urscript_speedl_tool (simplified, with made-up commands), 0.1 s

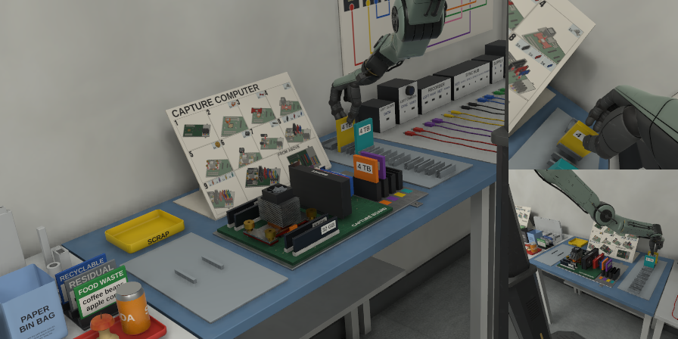R 205 583 1880, -11 99 13, -63 -17 76, 17, tips 20 38 149, 31 74 150, 8 74 150, -13 48 80. Base. Camera 1493, -4 36 93, 99 11 0

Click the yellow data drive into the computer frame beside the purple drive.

speedl(in_tool([0.000, 0.000, 0.000, 0.00, 0.00, 0.00]), a=5)
rq_move(237)
set_thumb([0.000, 0.016, 0.000])
set_index([0.000, -0.020, 0.000])
set_middle([0.000, -0.020, 0.000])
set_ring([0.000, 0.000, 0.000])
set_base([0.000, 0.000, 0.00])
